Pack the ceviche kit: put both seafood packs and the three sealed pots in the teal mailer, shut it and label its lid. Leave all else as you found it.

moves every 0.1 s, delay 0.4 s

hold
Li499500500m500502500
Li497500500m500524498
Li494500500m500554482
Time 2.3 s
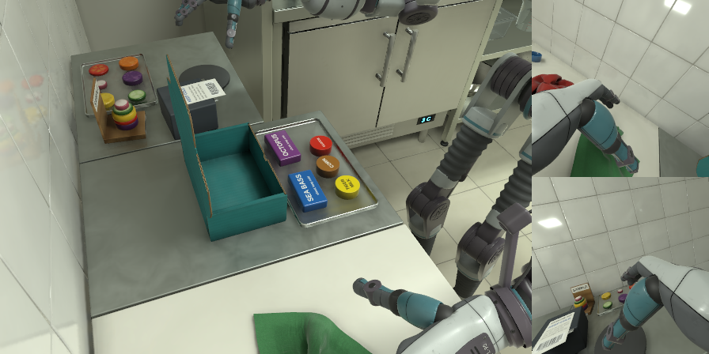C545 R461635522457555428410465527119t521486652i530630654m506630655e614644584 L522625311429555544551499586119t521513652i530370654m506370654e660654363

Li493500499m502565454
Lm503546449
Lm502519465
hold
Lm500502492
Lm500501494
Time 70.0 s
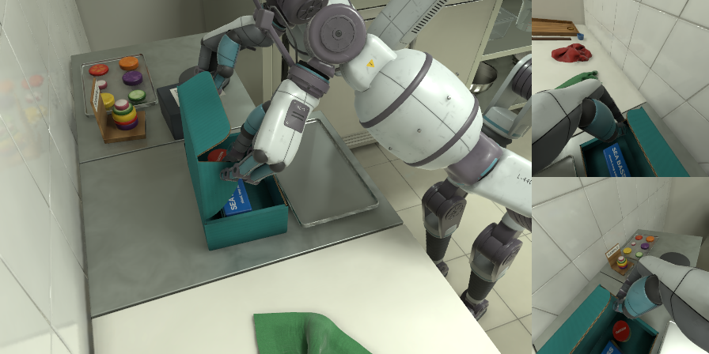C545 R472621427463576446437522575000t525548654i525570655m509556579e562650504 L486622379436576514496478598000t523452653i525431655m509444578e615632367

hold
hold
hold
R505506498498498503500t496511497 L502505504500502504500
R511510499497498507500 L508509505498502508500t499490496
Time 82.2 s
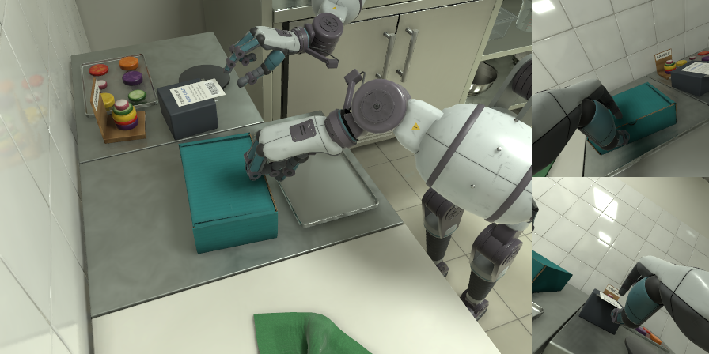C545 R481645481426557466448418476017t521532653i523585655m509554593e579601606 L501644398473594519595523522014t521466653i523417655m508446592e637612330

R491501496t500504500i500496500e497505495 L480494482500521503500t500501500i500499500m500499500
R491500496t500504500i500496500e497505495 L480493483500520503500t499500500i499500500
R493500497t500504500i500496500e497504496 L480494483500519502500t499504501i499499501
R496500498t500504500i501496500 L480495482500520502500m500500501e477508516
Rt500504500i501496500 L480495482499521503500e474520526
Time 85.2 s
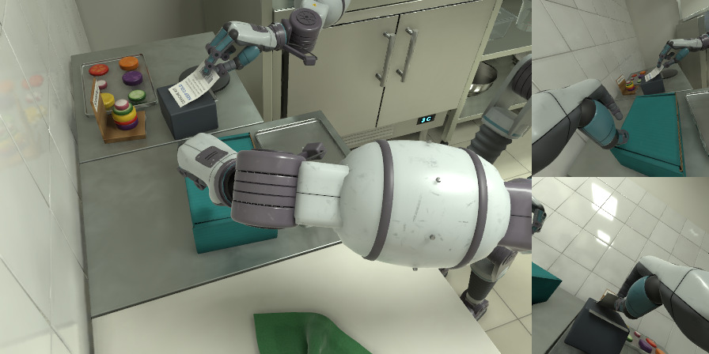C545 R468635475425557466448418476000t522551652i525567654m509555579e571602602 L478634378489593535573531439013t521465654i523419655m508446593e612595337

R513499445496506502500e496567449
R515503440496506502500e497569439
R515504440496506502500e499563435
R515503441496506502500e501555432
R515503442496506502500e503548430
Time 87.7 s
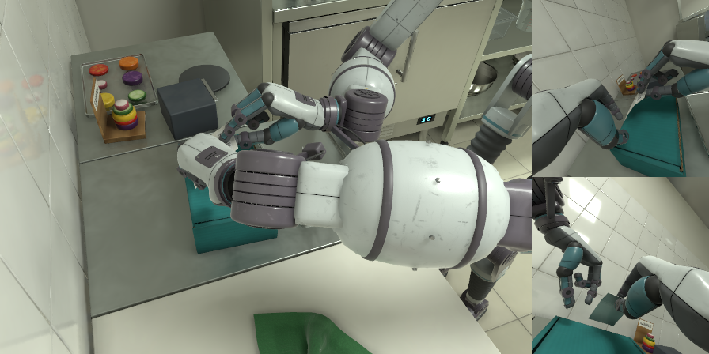C545 R485626402414546479452412504000t522551652i525567654m509555579e569654523 L478634378489593535573531439013t521465654i523419655m508446593e612595337

R509518503e509504503
R509517503e506502505
R508516503
R507514502
R505508501
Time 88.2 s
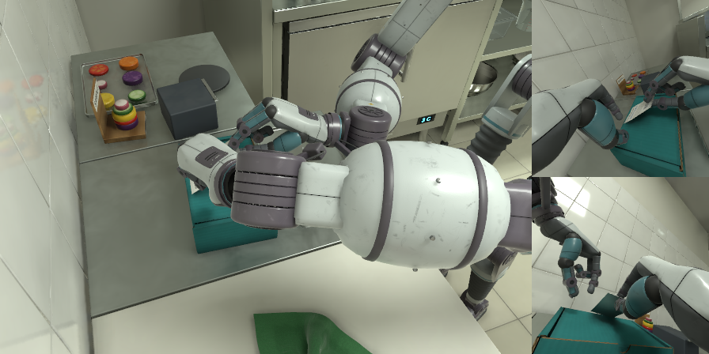C545 R487635403414546479450414515000t522551652i525567654m509555579e576658520 L478634378489593535573531439013t521465654i523419655m508446593e612595337

R501502500
hold
hold
Rt501506498i501492497m500501499 L495502506
R500499500t500502499i500497499m500501500 L491504513
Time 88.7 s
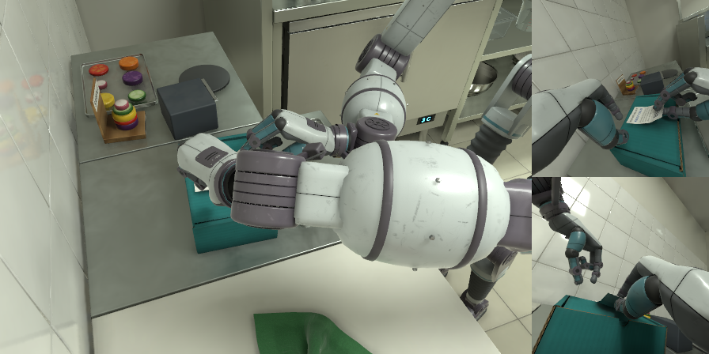C545 R491642404414546479451414515000t522551652i525567654m509555579e579659522 L478634378489593535573531439013t521465654i523419655m508446593e612595337

Rt500499500i500501500m500499500 L488505517
R499499501m500499501 L487505518499500500500
R499498500t500499500i500501500 L487504518
R499498500t500499500i500501500 L488505518
R499498500t500497500i499503500 L489505517e489499510
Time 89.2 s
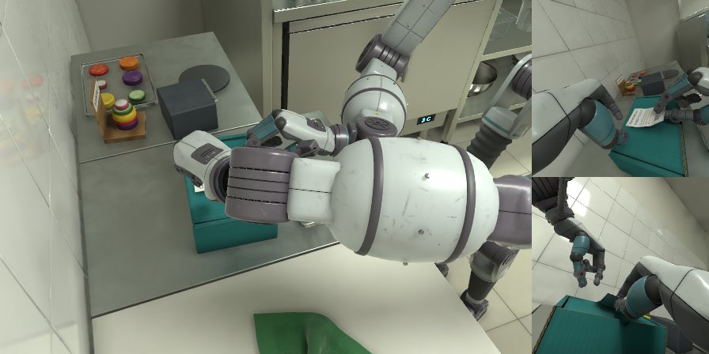C545 R491641404414546479451414515000t521551652i525567654m509556579e579659522 L475635382489593535573531439013t521465654i523419655m508446593e610595339

R499498501t500490500i499507500m500500502 L491506517e490499509
R498498501t500487501i499508501m500497505 L493505516
Rt500487501m500499508 L495506517
R499499500t500491501i499503501m500500505 L496506517
R500499500t501494501i500502500m500500503 L496506515
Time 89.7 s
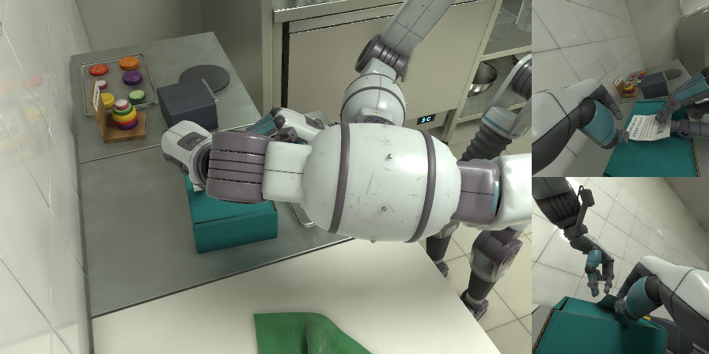C545 R490641404414546479451414515000t521548652i524570654m509555580e579659522 L469638391489593534573531439013t521465654i523419655m508446593e603596345

Rt501497501i500501500m500500503 L497507511
Rt501500501 L498509508
Rt500502500m500500503 L499510504
Rt500503500m500501503 L500511501
Rt500503500 L500511500t501501500
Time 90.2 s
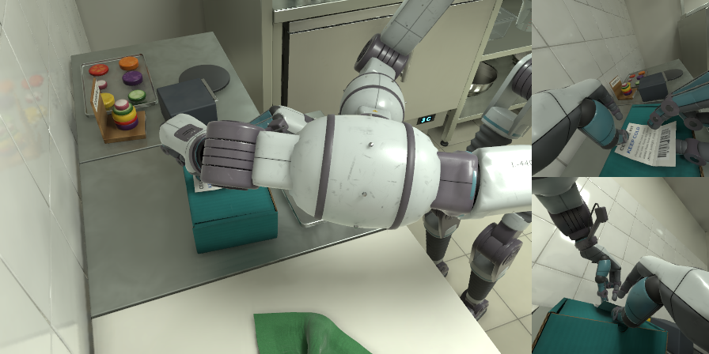C545 R490640405414546479451414515012t522532653i524578655m509553588e579659522 L466641400489593534573531439013t521465654i523419655m508446593e600597350

Rt500503500
Rt500503499 L498510501t501504501
Rt500503499 Lt500505501
Lt500506501
Rt499502500
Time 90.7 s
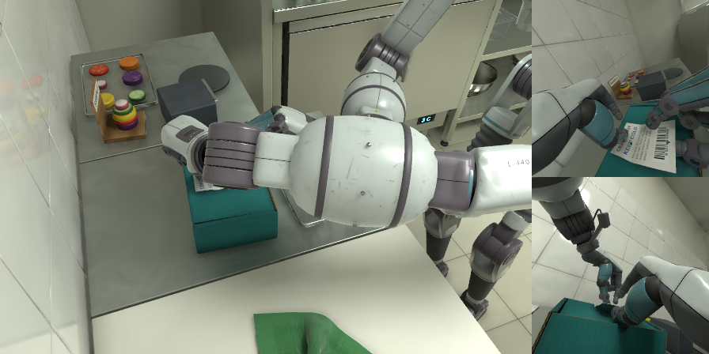C545 R490640405414546479451414515010t522535654i524578655m509554592e579659522 L466643401489594533573530439009t521462652i523419655m508446593e599598351

Lt499507502
R497499501
Rt498501500 Lt499508502
hold
R497501500t498500499 Lt500509502
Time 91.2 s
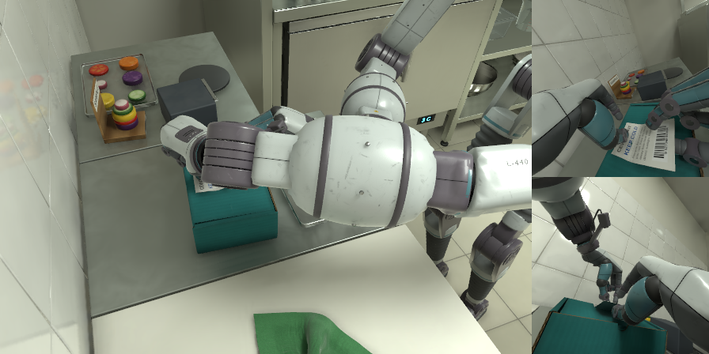C545 R490640405414546479451414515007t522538653i524578655m509554592e579659522 L466643401489594533573530439010t522463652i523419655m508446593e599598351

hold
Rt498500500
Rt498499500 Lt499510503
hold
hold
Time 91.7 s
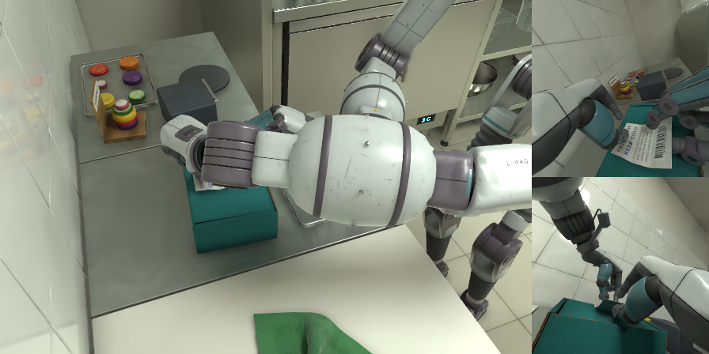C545 R490640405414546479451414515007t522539653i524578655m509554592e579659522 L466643401489594533573530439010t522463652i523419655m508446593e599598351

Lt499511502
hold
R503500501 L500510500
R509500503t500501500 L500508500t500512501
R514500503t501500500
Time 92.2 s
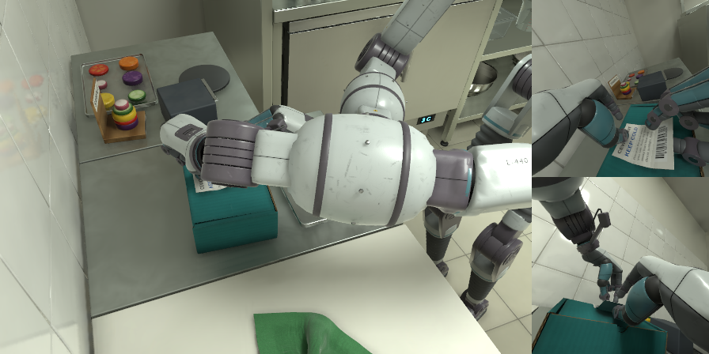C545 R490640405414546479451414515008t520538653i524578655m509554592e579659522 L466642401489594533573530439011t521463654i523419655m508446593e599598352

R515499503e505501505 L500507500
R519497504e507502506 L504502501t500511501
R525495506e511503508 L510494502
R528492514502498497500e511501518 L518493503
R525487524503495494500e506496533 L523497505t500502500e519502481
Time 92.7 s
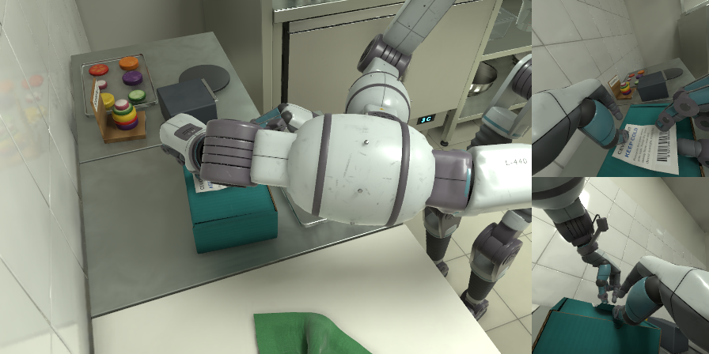C545 R494639406414546479451414516008t521538653i524578655m509554592e581659524 L466642401489594533573530438012t521465653i523419655m508446593e599598351

R516485537505491489500e497487550 L519508505t500493499
R505484545508487486500e485476563 L509514503t500491499
R498482549509485484500e475464570 L502512502
R497484549509485483500e475457570 Lt500496500
R498483547508486483500e487460562 L501503501
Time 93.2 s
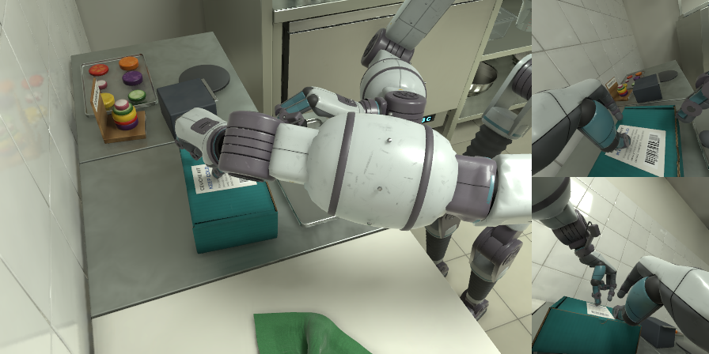C545 R507635414418552476444418510008t521537653i524578655m509554592e585660532 L474641403489594533573531439022t521474654i523419655m508446593e605598345

R499484546508486483500e499465554 L502495501
R499484545508486484500e502466549 L509491502
R499483544508486485500e502464545 L518491504t501501500
R500486538507488486500e502469536 L521499505
R500489529505491489500e499471528 L515505503t500501500
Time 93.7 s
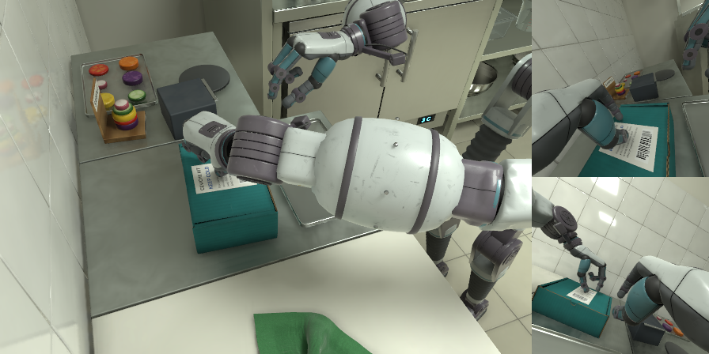C545 R508627439445577468424438481008t521537653i524578655m509554592e576642567 L475643404489594533573530439011t521464653i523419655m508446593e607600344

R499494518504494493500e497477519 L509511502
Re497487509 L503513501
L501510500
L501507500
R500501500
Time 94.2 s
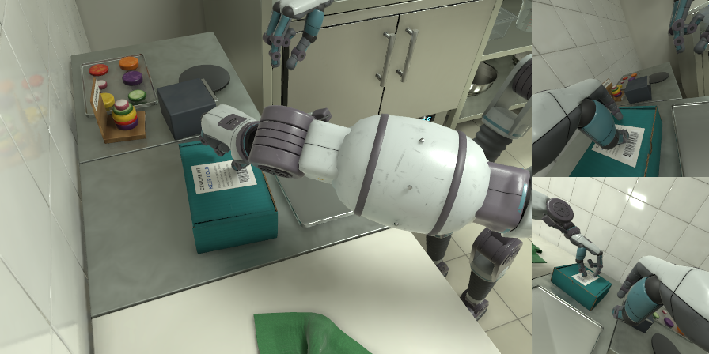C545 R509620459472591469419460457008t521537653i524578655m509554592e577624590 L483642406489594534573531439013t521465653i523419655m508446593e613600338

hold
Lt500504501
L499505501t500505501
hold
R500501499 Lt500506501
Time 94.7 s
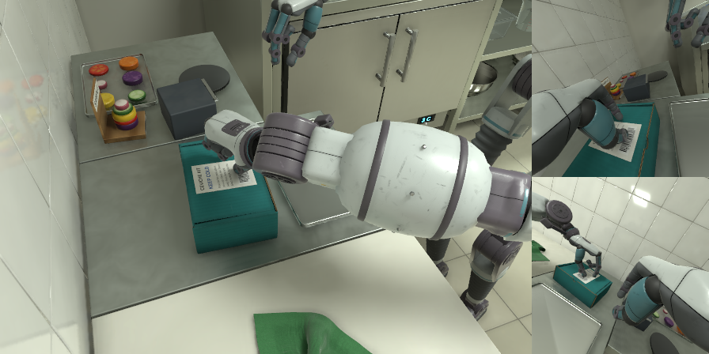C545 R509619460474592470419462456008t521537653i524578655m509554592e577621592 L484644405489594534573531439010t521462653i523419655m508446593e614601338

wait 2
Lt500506502
Lt500507502
Rt500498500i499502500 L500504501t501509502i500498500
Rt500495500i499506500 L500496501t501514501i500495500
Rt500492500i499509499 L501486499t501519501i499492500
Rt501490500i499510499 L508475492500498500500t500518500i498490500
Rt501489500i499511500 L517470485500496500500t500507499i499490500
Rt500491500i499509500m499500501 L527475477500494500500t499500499e530488471
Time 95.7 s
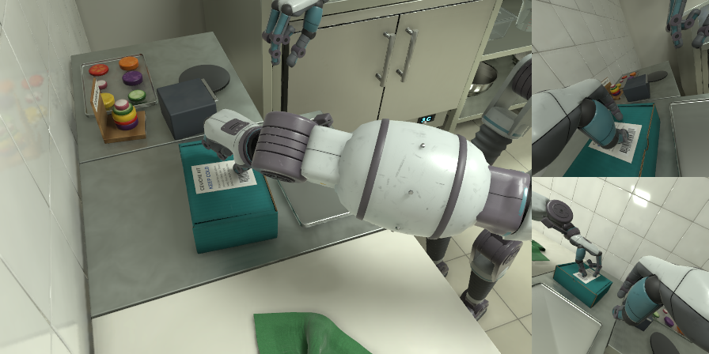C545 R509620460474592470419462456009t521537653i523579655m509554592e577621592 L484643406489594533573531439011t521464653i523418655m508446593e614601338

L533483471501493500500t500496500e539490469
L535487468501492500500t500497500e543491470
L534486469501492500500e543490473
L535488470501492500500e543490475
L535487470500492500500
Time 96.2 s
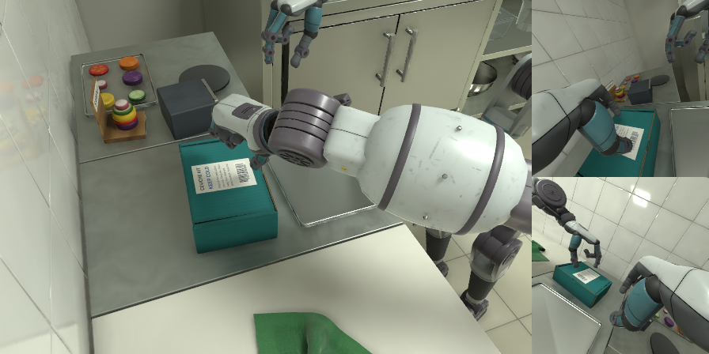C545 R509620460474592470419462456030t522523653i522594654m509554593e577621592 L490632400487594532576530443037t522483653i522405655m508445593e621596329

L534486470500492499500
L532487471500493499500
L526491476500494500500
L518494484500496500500
L509497493
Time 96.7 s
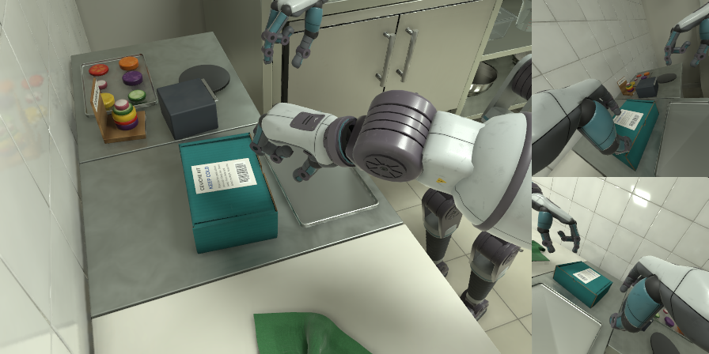C545 R509620460474592470419462456034t521521653i522596654m508554593e577621592 L509625383481593530584531456035t522480653i522404655m508446593e645590314

L502499498
hold
hold
hold
hold
